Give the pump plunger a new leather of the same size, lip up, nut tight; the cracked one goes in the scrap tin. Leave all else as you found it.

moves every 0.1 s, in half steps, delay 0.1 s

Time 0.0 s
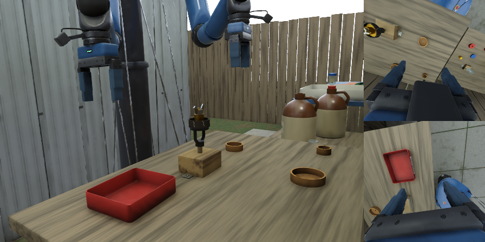C511 R449521429502600491416506554094e436481511 L547505489502600494548505588094e524474565

hold
B502496501
B506485505
B512471510
B517459514
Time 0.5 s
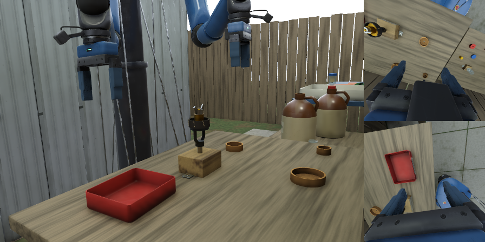C511 R449520424501600490415506552094e435481504 L547505486502600493546506588094e522474560

B520451515
R495508488 B521449516
B521452516
B518459514
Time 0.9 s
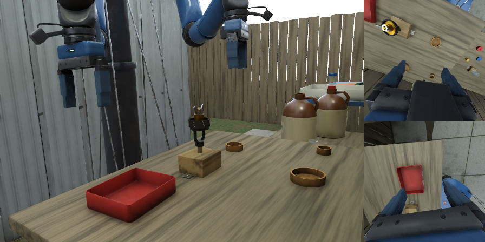C511 R446522399503600492413506548094e429481481 L540505465503600494542504591094e513474541

B512470511
B506484506
hold
hold
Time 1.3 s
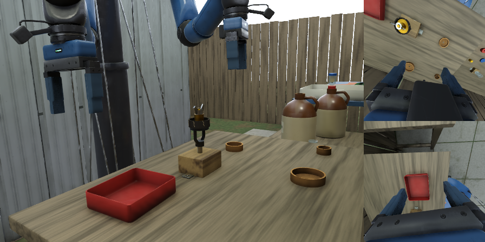C511 R446522390502600492412506546094e427481472 L539506458503600494540504592094e510474533

hold
hold
hold
hold
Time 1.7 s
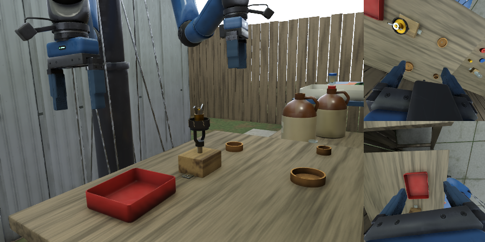C511 R446520393502600491412506546094e427481473 L540505461502600494540505591094e510474534

L485508488502476502460 B500500500
L470514482501450504460
L461520477500432504460
L453524470500420504500
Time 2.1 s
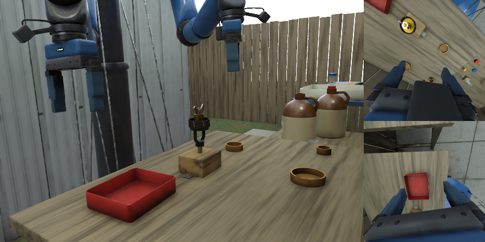C511 R446521392502600492412506547094e427481473 L534508456502600495508505600094e508473532

L448526463501414506500
L448526461501414506460
L448526463501414504500
L450526464503412504500
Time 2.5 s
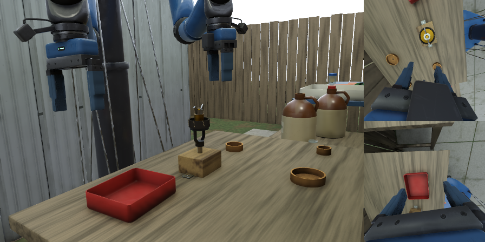C511 R446521392502600492412506546094e427481473 L523514448501600498445502584054e505471527

L450524466502412502500
L451524470502416502500
L461520475502430502500
L472514478502450502500
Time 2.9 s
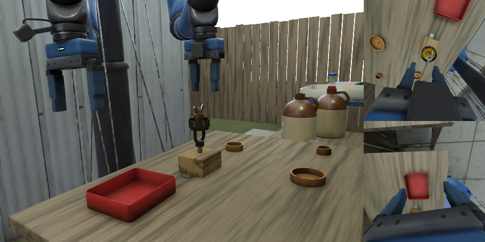C511 R446521392502600491412506546094e427481473 L512520441500600500407500536045e502468520

L485506488500474502500
hold
L500500502
L500500502500500500500
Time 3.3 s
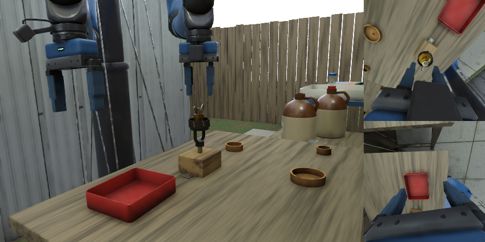C511 R446521392502600492412506546094e427481473 L511521440499600500403499525045e501467519

hold
L500502502
L497514506
L497528512500500498500
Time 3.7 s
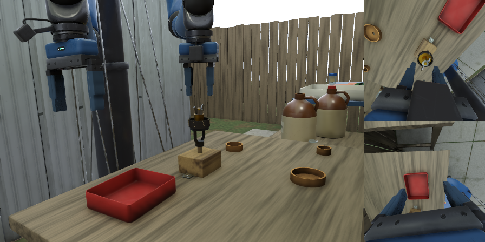C511 R446521392502600491412506546094e427481473 L510521440499600500403499525045e501467519

L497536512
L497540508
L500536504
L500528500
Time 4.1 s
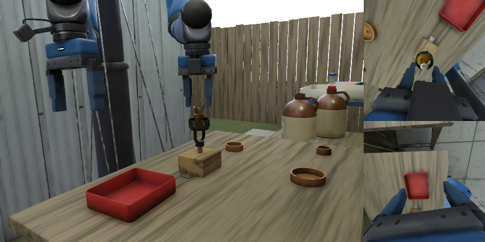C511 R446521392502600491412506546094e427481473 L510531442500600500403500525045e501468521

L500514500
hold
L500500500
L500500500500500500460
L500500500500500500460
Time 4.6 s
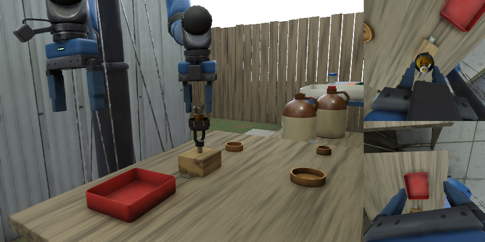C511 R446521392502600492412506546094e427481473 L510533442500600500403500525045e501468521

L500498500500500500460
L500498500500500500460
L500500502500500500472
L500500502
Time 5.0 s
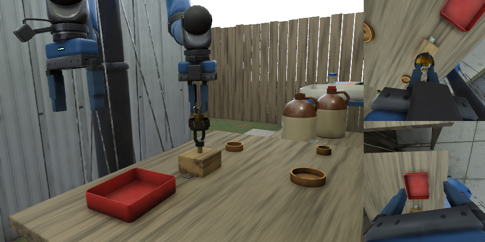C511 R446521392502600492412506546094e427481473 L510532442500600500403500525019e501468521

L500500502500494500500
L500500502500460500500
L500500502500424500500
L500500502500408500500
